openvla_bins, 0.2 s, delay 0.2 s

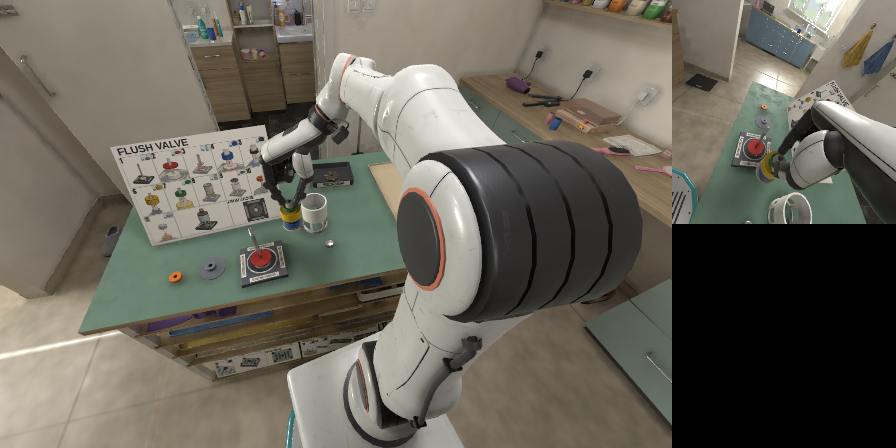R -117 -62 625, -5 76 65, -100 -7 1, 5, tips 22 47 176, 22 83 178, 9 63 90, -14 59 80, -31 59 72. Camera 647, 0 -67 -75

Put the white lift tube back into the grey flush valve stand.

100 127 108 128 128 128 0 128 128 128 128 128 128 128 128 128 128 128 128 128 128 128
